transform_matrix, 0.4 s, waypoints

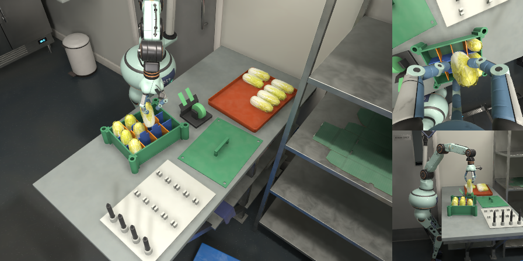R 407 -444 277, -2 -14 -99, -78 -61 10, 44, tips 0 -25 144, 29 13 145, -30 13 146. Base. Camera 1125 -1049 1152, -42 53 -74, 78 63 1
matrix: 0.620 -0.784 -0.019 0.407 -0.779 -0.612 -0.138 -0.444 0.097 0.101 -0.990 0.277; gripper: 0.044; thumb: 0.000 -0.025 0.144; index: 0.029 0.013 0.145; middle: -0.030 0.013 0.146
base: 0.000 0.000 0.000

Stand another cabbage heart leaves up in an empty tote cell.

matrix: 0.548 -0.835 -0.051 0.403 -0.830 -0.535 -0.154 -0.465 0.102 0.127 -0.987 0.164; gripper: 0.029; index: 0.019 0.011 0.143; middle: -0.020 0.012 0.143
